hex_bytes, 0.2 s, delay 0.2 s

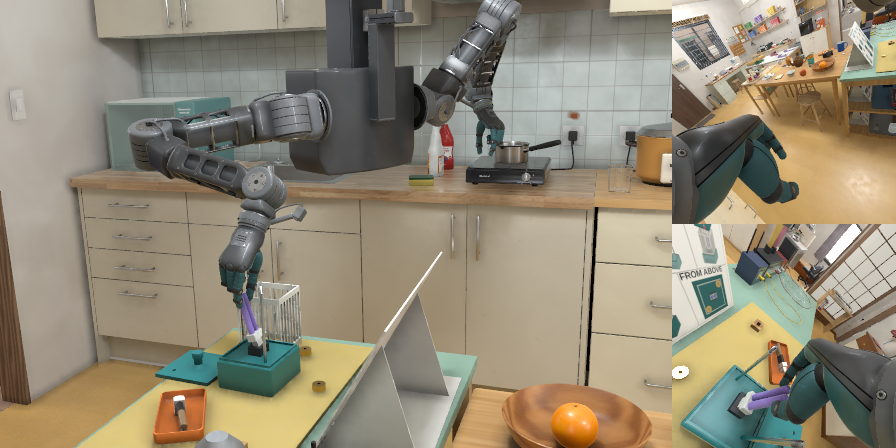R -196 457 1307, -9 99 12, -39 7 -92, 12, tips 15 27 124, 16 63 125, 6 45 63, -10 43 56. L 470 313 2247, -15 98 -9, -47 0 88, 23, tips 15 -20 124, 15 -73 125, 7 -43 74, -10 -40 66. Base. Camera 644, -1 23 97, 100 3 0

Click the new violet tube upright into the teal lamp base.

82A7E57FC7CA7B6812FFF800800800800800800800800800800800800800800800800800800C19800800800800800800800800800800800800800800800
